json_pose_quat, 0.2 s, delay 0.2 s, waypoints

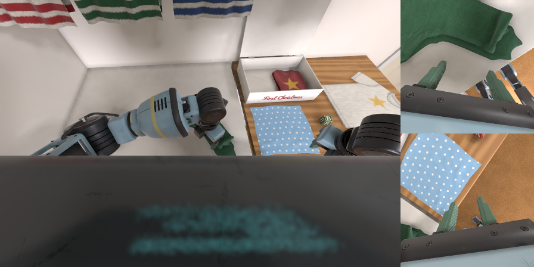R 320 -384 274, 27 -21 -94, -63 -78 -1, 40. L 400 -20 199, 5 4 -100, -77 -64 -6, 82. Base. Head 0 62. Camera 136 0 728, 47 0 -88, 0 -100 0
{"right": {"position": [0.320, -0.384, 0.274], "rotation": [0.054, 0.928, -0.331, 0.162], "gripper": 0.040}, "left": {"position": [0.400, -0.020, 0.199], "rotation": [0.027, -0.904, 0.426, -0.014], "gripper": 0.082}, "base": [0.000, 0.000, 0.000], "head": [0.000, 1.081]}

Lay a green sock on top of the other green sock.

{"right": {"position": [0.318, -0.392, 0.277], "rotation": [0.058, 0.929, -0.320, 0.176]}, "left": {"position": [0.394, -0.060, 0.192], "rotation": [0.033, -0.891, 0.453, -0.019]}}
